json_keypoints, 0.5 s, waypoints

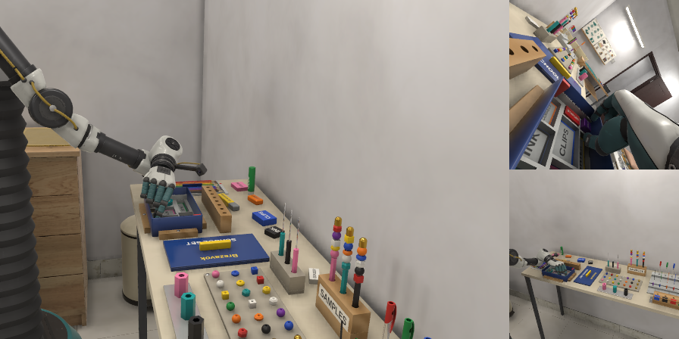R 357 -491 34, -43 -38 -82, -23 -83 50, 14, tips 15 27 124, 15 67 125, 7 45 63, -10 43 56, -22 42 51. Base. Camera -53 -1489 494, 54 79 -29, 83 -55 5
{"arm": {"points": [408.7, -445.6, 132.6, 361.1, -476.7, 25.6, 353.3, -504.9, 42.5], "thumb": [14.9, 27.0, 124.5], "index": [15.0, 67.0, 125.5], "middle": [6.6, 44.7, 63.2], "ring": [-10.0, 43.1, 55.9], "little": [-21.9, 41.7, 51.4]}, "base": [0.0, 0.0, 0.000]}

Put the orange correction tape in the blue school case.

{"arm": {"points": [410.3, -445.0, 152.2, 362.7, -475.9, 45.1, 354.9, -504.4, 62.2], "thumb": [15.1, 27.2, 124.5], "index": [14.8, 67.1, 125.6], "middle": [6.6, 43.0, 71.0], "ring": [-10.0, 41.5, 61.1], "little": [-21.8, 40.2, 55.4]}, "base": [0.0, 0.1, 0.000]}
